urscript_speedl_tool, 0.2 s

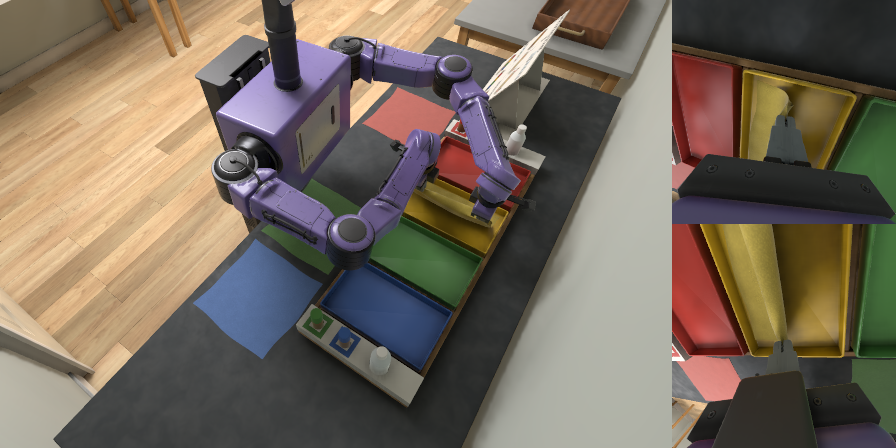R 224 910 747, 15 96 22, -55 26 -79, 1. L 383 910 637, 15 96 22, -55 26 -79, 2. Base. Camera 1800, -2 83 56, 100 3 0

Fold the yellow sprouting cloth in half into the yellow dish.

speedl(in_tool([-0.001, 0.056, 0.031, 0.00, 0.00, 0.00]), a=5) # right
rq_move(253) # right
speedl(in_tool([0.000, 0.054, 0.027, 0.00, 0.00, 0.00]), a=5) # left
rq_move(254) # left
set_base([0.000, 0.000, 0.00])
